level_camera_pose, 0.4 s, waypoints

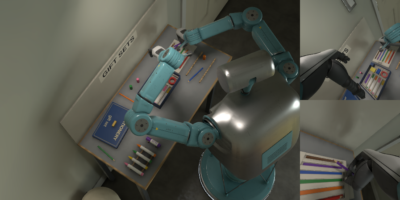R 53 1755 1112, 0 100 0, -39 0 92, 0, tips 18 36 106, 19 53 108, 7 44 65. L -48 1474 836, 0 100 0, 59 0 -81, 96, tips 15 12 123, 21 -106 124, 4 -106 125. Base. Camera 1799, -6 91 41, 100 7 0
R513939528500600500461500592000t500500500i500500500m500500500 L488868459500600500559500419096t500500500i500500500m500500500 B500500500

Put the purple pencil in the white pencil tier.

R503941522500600500425499566000t500502499i500497498m500500501
